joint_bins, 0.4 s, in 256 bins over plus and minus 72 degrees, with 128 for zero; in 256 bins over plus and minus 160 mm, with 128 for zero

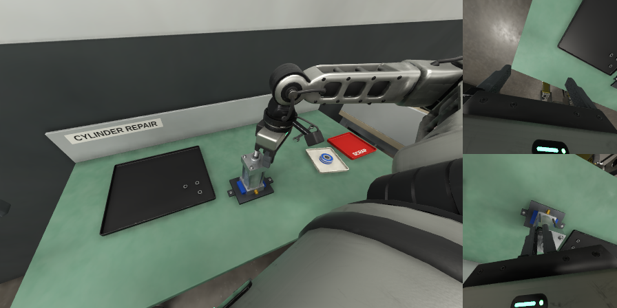R joints 116 81 -115 136 -87 88 33, 298 -292 157, 0 0 -100, -36 93 0, 12. L joints -31 133 36 112 123 -74 42, 395 257 253, 0 0 -100, 0 -100 0, 110. Torso joints 452. Base. Head -33 45. Camera 108 -44 477, 59 -39 -71, -54 -84 0

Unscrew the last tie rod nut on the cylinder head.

132 128 124 126 129 128 41 1 128 128 128 128 128 128 128 255 127 128 128 128 128 128
